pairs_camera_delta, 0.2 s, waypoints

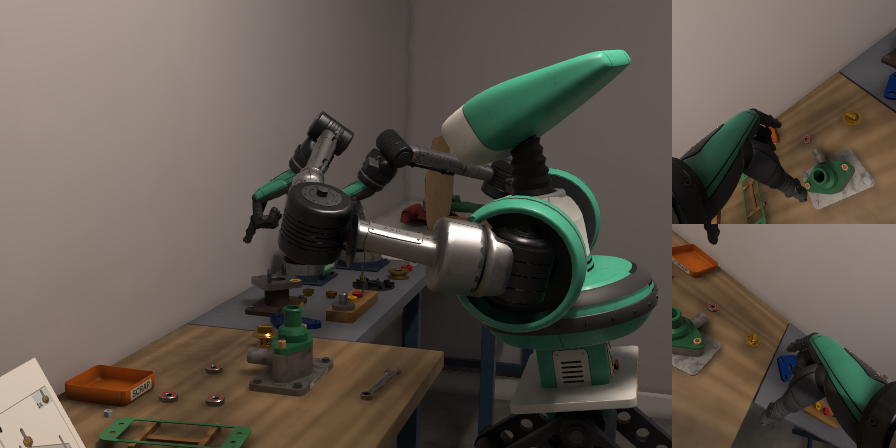R 10 42 1891, 0 99 15, -95 -5 30, 72, tips 15 -12 123, 15 106 124, 6 43 74, -10 40 66, -22 39 60. L -106 28 1700, -1 99 17, 95 6 -31, 72, tips 15 12 123, 15 -106 124, 6 -43 74, -10 -40 66, -21 -39 60. Base. Camera 575, 1 -99 -17

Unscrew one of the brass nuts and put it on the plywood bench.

R: position x=+0 y=+0 z=+0 rotation rx=+0.2 ry=+0.0 rz=+0.0 grip=-1 thumb thumb_x=+0 thumb_y=+0 thumb_z=+0 index index_x=+0 index_y=+0 index_z=+0 middle middle_x=+0 middle_y=+0 middle_z=+0 ring ring_x=+0 ring_y=+0 ring_z=+0 little little_x=+0 little_y=+0 little_z=+0 | L: position x=+0 y=+1 z=-1 rotation rx=+0.0 ry=+1.0 rz=+0.2 grip=-1 thumb thumb_x=+0 thumb_y=+0 thumb_z=+0 index index_x=+0 index_y=+0 index_z=+0 middle middle_x=+0 middle_y=+0 middle_z=+0 ring ring_x=+0 ring_y=+0 ring_z=+0 little little_x=+0 little_y=+0 little_z=+0 | base forward=+0 left=+0 turn_left=+0.0
